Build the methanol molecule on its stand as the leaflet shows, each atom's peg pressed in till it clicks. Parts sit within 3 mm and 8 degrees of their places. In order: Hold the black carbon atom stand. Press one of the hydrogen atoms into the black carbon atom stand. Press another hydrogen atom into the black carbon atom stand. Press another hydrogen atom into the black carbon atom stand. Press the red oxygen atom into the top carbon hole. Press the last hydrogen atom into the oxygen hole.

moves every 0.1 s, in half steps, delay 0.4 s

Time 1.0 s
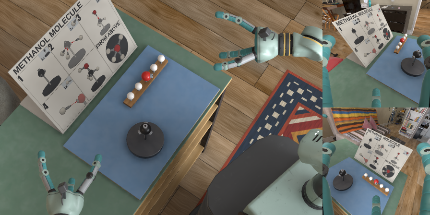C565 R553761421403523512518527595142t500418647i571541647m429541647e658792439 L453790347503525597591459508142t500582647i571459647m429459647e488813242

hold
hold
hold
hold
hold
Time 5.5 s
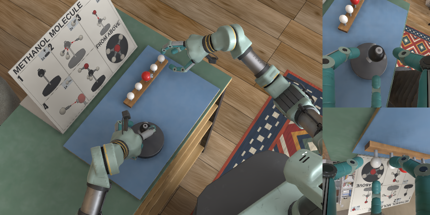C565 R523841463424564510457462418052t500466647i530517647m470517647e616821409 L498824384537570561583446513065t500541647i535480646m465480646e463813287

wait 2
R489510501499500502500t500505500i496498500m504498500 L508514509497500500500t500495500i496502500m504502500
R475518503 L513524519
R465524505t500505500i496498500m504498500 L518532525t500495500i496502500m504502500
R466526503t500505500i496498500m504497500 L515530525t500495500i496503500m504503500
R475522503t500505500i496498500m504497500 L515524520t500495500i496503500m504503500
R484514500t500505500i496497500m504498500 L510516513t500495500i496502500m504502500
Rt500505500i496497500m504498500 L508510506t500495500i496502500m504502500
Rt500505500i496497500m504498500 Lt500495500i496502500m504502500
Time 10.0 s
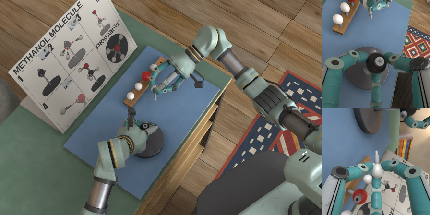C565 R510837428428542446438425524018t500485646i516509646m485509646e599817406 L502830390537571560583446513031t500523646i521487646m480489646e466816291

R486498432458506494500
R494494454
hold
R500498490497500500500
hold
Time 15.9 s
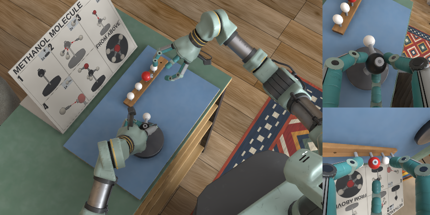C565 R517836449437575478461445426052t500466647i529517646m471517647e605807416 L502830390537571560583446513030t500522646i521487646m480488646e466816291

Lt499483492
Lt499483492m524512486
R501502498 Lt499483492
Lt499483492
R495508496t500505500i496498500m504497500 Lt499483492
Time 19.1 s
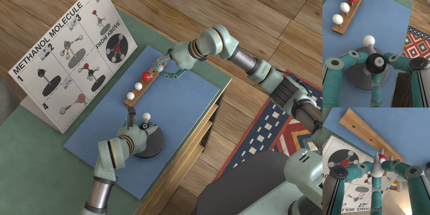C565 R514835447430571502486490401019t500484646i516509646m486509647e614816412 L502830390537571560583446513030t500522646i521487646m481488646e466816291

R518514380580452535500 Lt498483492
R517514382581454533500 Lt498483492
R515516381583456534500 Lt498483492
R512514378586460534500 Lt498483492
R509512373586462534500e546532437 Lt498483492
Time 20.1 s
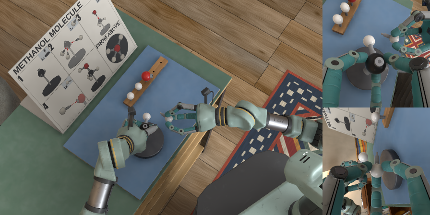C565 R522839400403524505520588457018t500484646i516509646m486508646e647839388 L502830390537571560583446513030t500522646i521487646m481488646e466816291

Ri486492493m515490491 Lt498483492
Rt500509496i490494495m511492494 Lt498483492
Lt498484492
Lt498484492m524512487
Lt498484492
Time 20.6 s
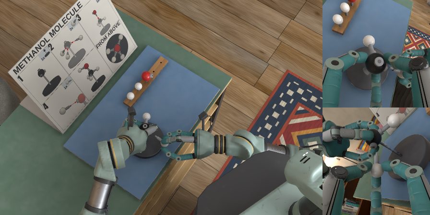C565 R517837381400506504506600506018t500484646i516509646m486508646e644849368 L502830390537571560583446513030t500522646i521487646m481488646e466816291

R498502499502500501500 Lt498484492
R497502500503502505500 Lt498484492m524513486
R496500502504504508500 Lt498484492
R495498503e490506487 Lt498484492
R493498505e488506490 Lt498484492
R492498506e485504493 Lt498484492
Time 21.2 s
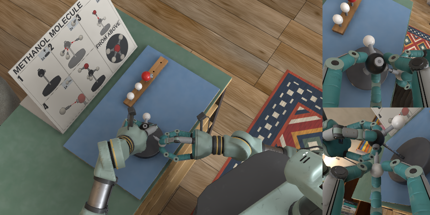C565 R516836381400505504505600508018t500483646i516509646m486508647e643849367 L502830390537571560583446513030t500522646i521487646m481488646e466816291

R493498505e485504496 Lt498484492
R492498504e485502496 Lt498484492
R493498502e487502494 Lt498484492
R496498502e490502497 Lt498484493
Re494502498 Lt498484492
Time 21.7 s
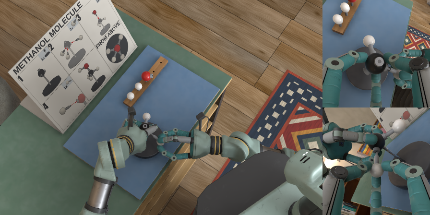C565 R515836382400501506502600509018t500483646i516509646m486508647e641850366 L502830390537571560583446513030t500522646i521487646m481488646e466816291

Lt498484492
Lt498484493m525513486
Lt498484493
Rt500510495m511491494 Lt498484492m524513486
R499500502t500514493i486492492m515489491 Lt498484492i476510488
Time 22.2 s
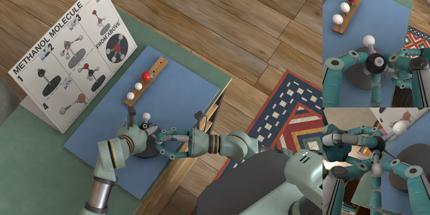C565 R514835383400501506502600509018t500483646i516509646m486508647e639851365 L502830390536571560583446513030t500522646i521487646m481488646e466816291

R495500503i485491492m516488490 L501500496t498484492
R491498505 L504500495t498484492
R489496507t500514493 L505500494t498484492
R488494508t500516492i484490491m518488489 L509500492t498484493
R487494510502500501500t500517491i482489489m521486486 L510500490t498484493
R485494511t500519490i480487487m523485484 Lt498485493m524514486
R485494511m524484484 L513502490t498486493
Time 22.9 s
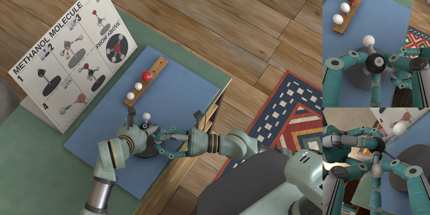C565 R513835383400501506502600509018t500484646i516509645m486508646e639851365 L502830390536571560583446513030t500522646i521487646m481488646e466816291

Ri480487488m525486484 Lt498486494i474511487
Lt498486494
R496496507 L511502493t498487493
R503500503 L507502495t498487493i473512486m522516486
R507502501 L503502497t498487493e505504504
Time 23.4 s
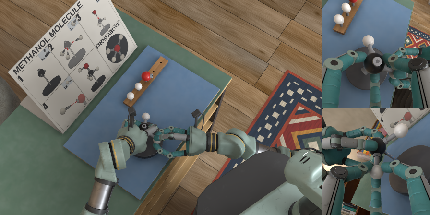C565 R512835383400501505502600510017t500485645i514509644m485508646e637851366 L502830390535571561584447514030t500520645i523485646m482486646e466816291

R510504498 L501500498t499487494m522515487
L501500498t499486494
Lt499486494
Ri479487486 Lt499485493i474510487m522514487
Lt499485493
Lt499485493m523514487
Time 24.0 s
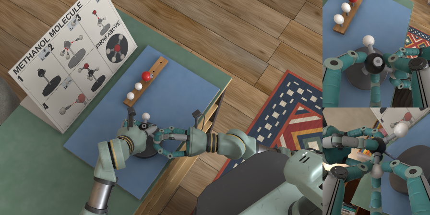C565 R512835383400501505501599510017t500485646i515510645m486509646e638851366 L501830390536571560583446514030t500521645i522486646m482487646e467817291

Lt499485493
R508502499t500513494i485492492m516490491 Lt499490496i483507493m515509493
R511502499t500503499i496498499m504498499 L501498496t500498499i496502499m504502499
R517502498t500499500i501500500m499500500 L499494492t500501500i501500500m499500500
R531502497t500498500i502501500m498501500 L493482484t500502500i502499500m498499500
R545500498503498497500t500497499i503501499m498501499 L486468476498494496500t500503500i502498500m497499500
R556496504512492492500t500495499i505503500m495503499 L470448473491478482500t500506500i503497500m495498500
R554488510523484485500t500486500i512507501m488507500 L460442480478460467500t500509500i505497500m493497500
R537482518535476479500t500480501i518510501m483510500 L450452501470442452500i504499500m494497500
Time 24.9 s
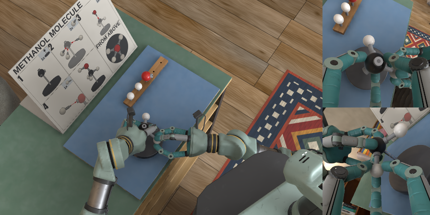C565 R513835383400501506501599510020t500483647i516510646m484509648e639851365 L501830389537571560583446513033t500523646i523486647m480487647e467817291

R519476521540472476500i513507501 L449470521462430443500t500505500m495498500
R502476523543470473500i508504500 L453488539460422439500
R494474523544468471500 L455500549458420437500i501500500e519510559
R488474524544468471500 L461510554458418437500e525516564
R487474523544468471500t500499500 L470518556460418439500
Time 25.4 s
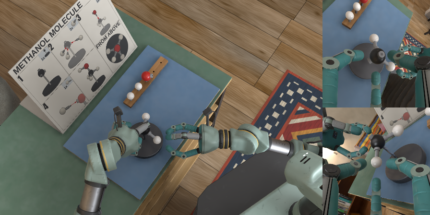C565 R522834384400507500507598520046t500469646i527516646m474515647e648846374 L495821386536571560571437532048t500532646i528483647m473484647e463812289

R482474522544468471500 L480528559460416439500
R481472520546468473500 L487534560460416439500
R478472518547466471500 L495538560460416439500e529508560
R479472516546466473500 L497538560460418439500e521496556
R476472514544466471500 L499540561459418440500e515488551
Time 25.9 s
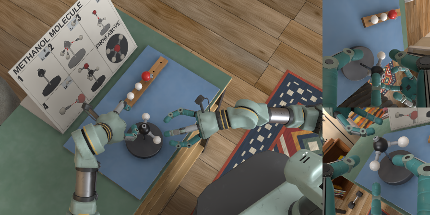C565 R521829388405528484517585551064t500460647i535520647m465520647e645829401 L486821395535573559511435575052t500534646i529483647m470483647e467814300

R474474512544466471500 L500544562459416440500e515484551
R470478512544466471500 L504548565460416439500e521488556
R467484509542468475500 L505552563463422444500e524490553
R465500502531476481500 L508550556473440457500e528498548
R468510497520486488500 L511542543483462473500
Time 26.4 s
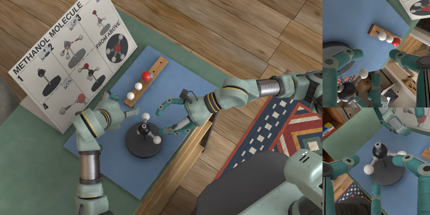C565 R516824392418552476516561578065t500459647i535520647m465520647e632809419 L484828407534575557443468576052t500534646i529483647m470483647e472816312

R479514494 L511528524
L507514511
hold
hold
hold
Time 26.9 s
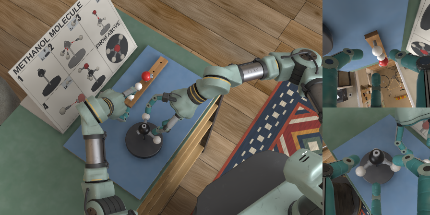C565 R510823393432569477507538592065t500459647i535520647m465520647e617793425 L485837420534576555410509543052t500534646i529483647m470483647e477815321

R487510494t500505500i496498500m504497500 L506514508t500496500i496503500m504503500
R472520490 L513526519499500502500e510498516
R465530486t500506500i496498500m505497500 L517536524t500496500i496503500m504503500e510496519
R466532488t500506500i496498500m505498500 L515534523t500496500i496502500m504503500e510496519
R475526490t500506500i496498500m505498500 L512526517t500496500i496502500m504502500e511498515
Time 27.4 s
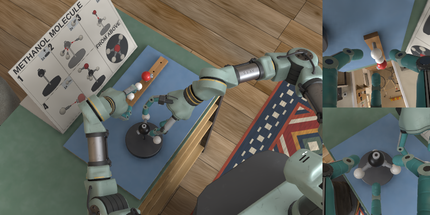C565 R509824393433571478507536593065t500459647i535520647m465520647e615793425 L486839421534576555409511540052t500534646i529483647m470483647e478815322

R484518492t500506500i496498500m505498500 L508518512t500496500i496502500m505502500
Rt500506500i496498500m504497500 Lt500496500i496502500m505502500
Rt500506500i496497500m504497500 L503506503t500496500i496502500m504503500
Rt500506500i496497500m504497500 Lt500496500i496502500m504503500
Rt500506500i496497500m505497500 Lt500496500i496502500m504503500
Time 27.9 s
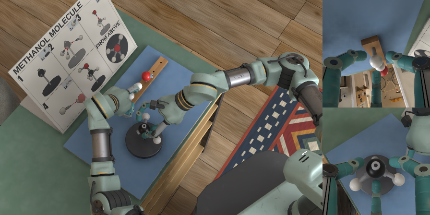C565 R503829391433571478507536593048t500469647i529517647m473516647e610795423 L488845426533577555409511540037t500527646i523487647m477487647e480815325

Rt500501500i496498500m505498500 Lt500496500i496502500m505502500
Ri496498500m500500499 Lt500496500i496503500m505502500
Ri496498500m500500499 Lt500496501i495503500m505503500
Rt500500499i496498500 Lt500499499i497502498m504502498
Rt500505499i497499499m505497499 Lt500494497i491505495m510506494
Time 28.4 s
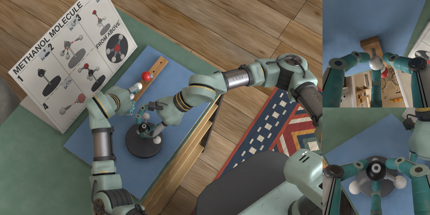C565 R502829391433571478507536593035t500476647i523513647m477513647e609796422 L489846426533577555409511540025t500521646i518490647m483490647e481815326

Rt500510497i492495496m511494496 Lt500489494i485508491m516509490
Rt500512496i489494495m514492495 L501488498t500487494i483509491m516509491
Ri489494495 L501466498t500488494
L499448492494492492500
Rm513493494 L493442476479476475500i484508491
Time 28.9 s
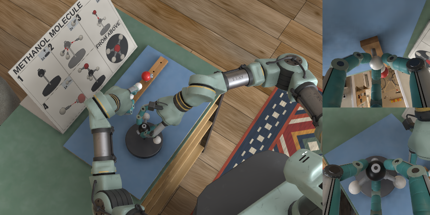C565 R502829391433571478507536593033t500476647i520512647m478513647e609796422 L489846426533577555409511540019t500519646i516491646m486492646e481815326

Ri489493494 L488452461461460455500t500489495
Rt500511495i488493494m513492494 L484468450449450443500
L482488444441444436500
Rm514492493 L481500441438440434500
L483506439436440432500
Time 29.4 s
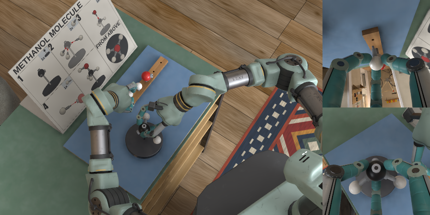C565 R502830391433571478507536593031t500477647i520512646m479512647e609796422 L488839424535578552407520532018t500518646i515492646m486492646e479812326

Rt500512495i487492494 L485508439435440431500
Rm515492493 L487510437434440433500
L487510437432440434500e499508486
Ri486492493m515491493 L488510436431440436500
L488510436431442436500
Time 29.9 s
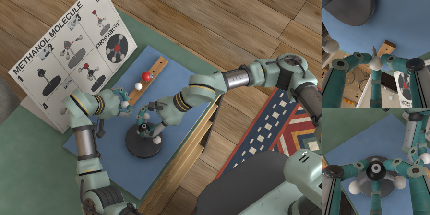C565 R502830391433571478507536593031t500477647i520511646m479512646e609796422 L485836413552577538424562480018t500518646i515492646m486492646e475808325

Rt500513495m516491493 L489510434431442436500
Rm516491492 L489510434430444434500
Rt500514494i485491492m517491492 L490510433428444436500
L492506434427446435500
L496504435427446435500
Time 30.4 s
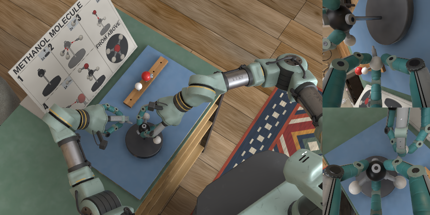C565 R502830391433571478507536593031t500477647i520511646m479512646e609796422 L482838400571564530474563427018t500518646i515492646m486492646e474810322

L501502439427448435500
L514498452436454442500
L530490473453468459500
L536488491473482476500
L527490499488492490500
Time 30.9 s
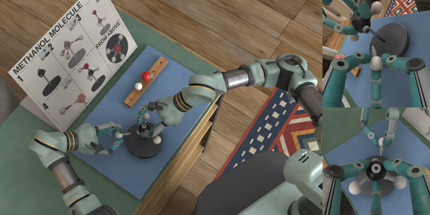C565 R502830391433571478507536593030t500477647i519511646m479512646e609796422 L481838387584544533528518406018t500518646i515492646m486492646e473816313

hold
hold
hold
hold
hold
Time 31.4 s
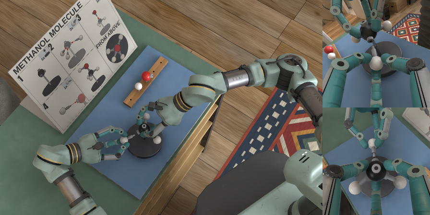C565 R502830391433571478507536593030t500477647i519511646m479512646e609796422 L485836383586533538545485412018t500518646i515492646m486492646e479825307

hold
L503500500m514510492
L504500501
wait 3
L504502501502498491500
L506502502504498485500
L509502502504498485500
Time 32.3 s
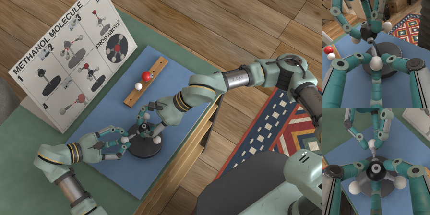C565 R502830391433571478507536593030t500477647i519511646m479512646e609796422 L485836383586533538545485412018t500518646i515491646m486492646e479826307

L509500502
L510498503503500497500
L510498503
L510496503
L512498502
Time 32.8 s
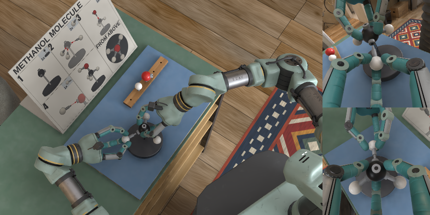C565 R502830391433571478507536593030t500477647i519511646m479512646e609796422 L486836384588527540545484412018t500518646i515491646m486492646e480827307

L509498502
hold
hold
hold
Rt500516493i482489490m520488489 L507500501t500487493i482510489m517510489
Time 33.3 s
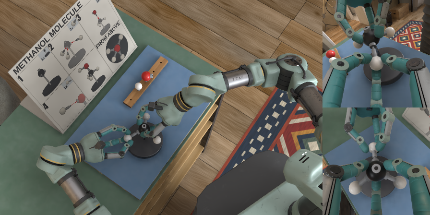C565 R502830391433571478507536593030t500477647i519511646m479512646e609796422 L488835385588526540545484412018t500518646i515491646m486492646e481827308

R500500500t500519491i478487487m524486486 L510498503t500483491i478512486m521512486
R497500497 L515496504i477512485m522513485
R495500496 L515496504m521513486
R494500495 L516494506i478512486m522513486
R491500495 L519492508
R489500494 L522492508
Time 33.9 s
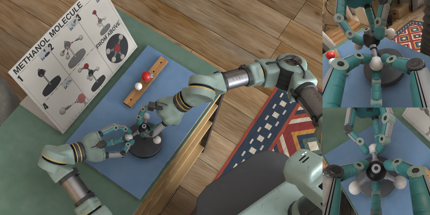C565 R502830391433571478507536593030t500478646i519511646m479512646e609796422 L489835385588526540545484412017t500517645i515492646m486492646e482828308

R491500492502498501500
L521494506
R492500494
R495500496 L510498503m524513485
R500500497i481485488m526486486 L504500498
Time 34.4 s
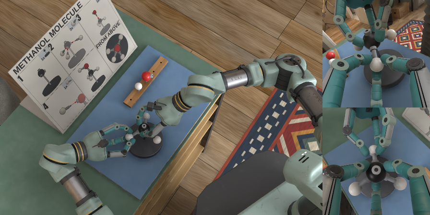C565 R501830391433571478507536593030t500479646i518512645m478513646e608796422 L489835386587527540545484412017t500517645i513491645m485492646e482828308

R503500500 L500502497
R506500499 L497504495
hold
R504500501t499516493i483487490m523488488
Rt499518492i480487488m525487486
Ri479486488m526486486
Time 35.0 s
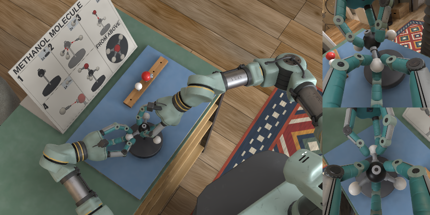C565 R501830391433571478507535593030t500478646i518512645m478512646e608796422 L489835386588527540545484412017t500517645i513492644m485493646e482828308

R503500500
hold
Rt500510496i489493495m513493494 L498502496t500492496i489507494m512507493
R506498499t500501500i499500500m500500501 L494502495t500501500i499500500m501500500
R513490503t500499500i501501500m499501500 L486498491t500501500i501499500m499499500
R523480506t500498500i502501500m498501500 L473494486t500502500i502499500m498499500
R535468511t500497499i502501499m497502499 L456486487508506509500t500503499i502499499m497499499
R548458514t500492500i507504500m494504500 L444474498522518521500t500508500i507496500m492495500
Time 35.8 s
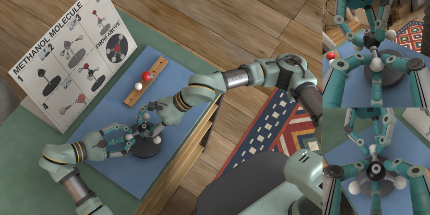C565 R502830391433571478506535593031t500477647i519511646m478512646e608796422 L489835385588526540545484412018t500518645i514491645m485492646e482828308

R550460515t500485500i513507500m488507500 L447466521538532536500t500517501i515492501m485491500
R544470513m490506500 L460466545550542549500t500515501i515492501m486491500
R532482508 L482472563557548557500t500510501i512494501
R522490505i504502501 L502480574561550561500
R516494503 L516486578563550562500t500502500
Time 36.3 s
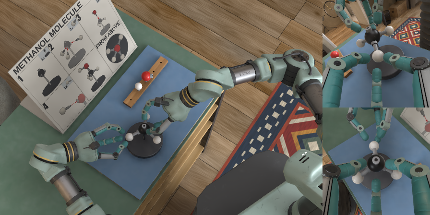C565 R507824393433571478506535593043t500470647i525515646m473515647e613793424 L482832384588529537541492409031t500525645i519488645m479489646e477823308

R514496501 L528492580564552560500t500501500
R514498501 L533496579564552560500
R513498503 L538500580563552559500
R513500503 L539502581561552561500
R512500502 L539506581561552561500
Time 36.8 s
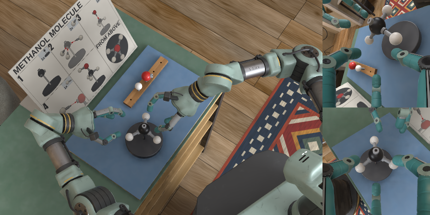C565 R513821395433571478506535593065t500460647i535520647m465520647e619790426 L480828397583550524504539408060t500538646i533481646m467481646e470803323

R512500502 L539508579561552561500e536494545
R512498502 L539508579561554561500
R513498503 L537510577561554561500
R514498501 L537512577561554561500
R514498501 L537516577561554561500
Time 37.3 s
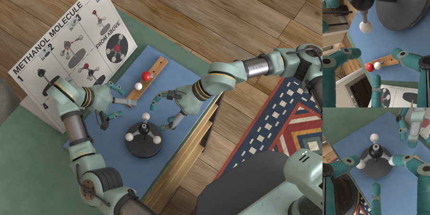C565 R515820395433571478506535593065t500460647i535520647m465520647e621790426 L486829414566571523452564440060t500538646i533481646m467481646e474796334

R516496503 L539522579560554562500
R516496503 L537528572552548553500
R516496503 L531534559538534539500
R512498502 L524532540522520523500
L513522521
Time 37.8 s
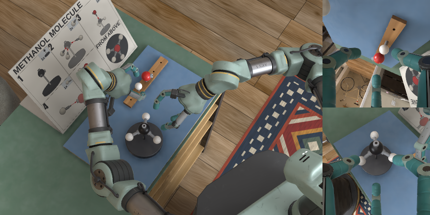C565 R517820396433571478506535593065t500460647i535520647m465520647e624789427 L493832430544582536414550492060t500538646i533481646m467481646e481797341

hold
hold
hold
hold
hold
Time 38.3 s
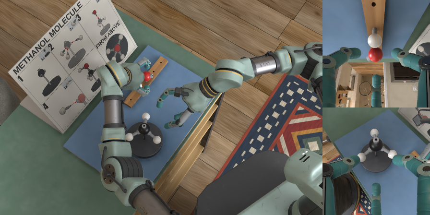C565 R520819397433571478506535593065t500460647i535520647m465520647e626789427 L498838440534582545406529518060t500538646i533481646m467481646e487800344

hold
hold
L498500496
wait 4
L511512506501500498500t500495500i496502500m504502500
L520526514
L525534520i496502500
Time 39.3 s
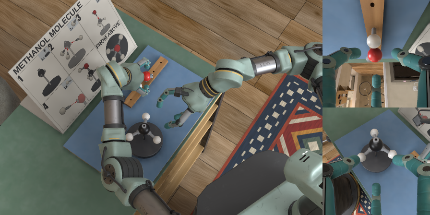C565 R520819397433571478506535593065t500460647i535520647m465520647e626789427 L498838440534582546406529518060t500538646i533481646m467481646e487800344

L522534521t500495500i496502500m504502500
L516528515i496502500
L511520509t500496500i496502500m504502500
Lt500496500i496502500m503502500
L503506500t500496500i496502500m503502500
Lt500496500i496502500m503502500
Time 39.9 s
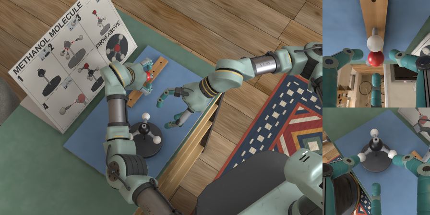C565 R520819397433571478506535593065t500460647i535520647m465520647e626789427 L500842443535582546406529519050t500533646i529483646m471483646e491801347

Lt500496500i496503500m503502500
Lt500496500i496503500m503502500
Lt500496500i496503500m503502500
Lt500496500i496502500m503502500
Lt500501500i500500499m504502500
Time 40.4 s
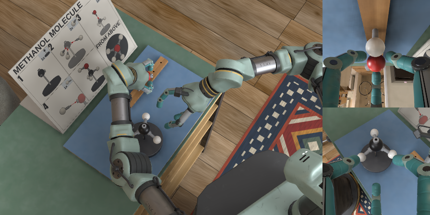C565 R520819397433571478506535593065t500460647i535520647m465520647e626789427 L502844445534582546406529518038t500526646i523486646m476486646e493801348

Lt500498499i496502498m503501499
Lt500492497i490506495m509504496
L501488498t500490496i488507495m510506495
L503466497
L500438484500512500500i489507495
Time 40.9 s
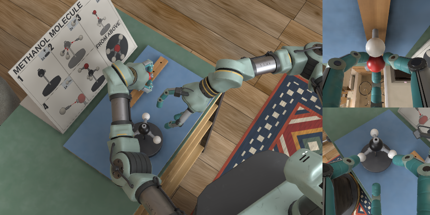C565 R520819397433571478506535593065t500460647i535520647m465520647e626789427 L502844445534582546406529518030t500522647i520488647m479488647e493801348

L496416461500534500500m510505496
L494408435500558500500
L491414413500578500500t500491496i488508494m511506495
L492422400498590499500t500490496i487509494m512507494
L492430393498596499500t500489495i485510492m514508493
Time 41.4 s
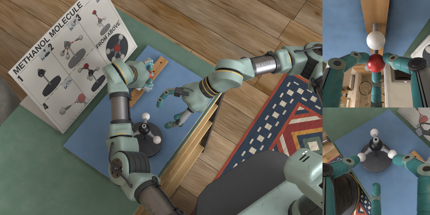C565 R520819397433571478506535593065t500460647i535520647m465520647e626789427 L502840444535582546406529519028t500521646i519489646m480489646e492800348

L493434391497598497500t500488495m515508493
L494436391497598497500
L495438390498598496500i485510492
L498438389498598496500
L502444388498598496500
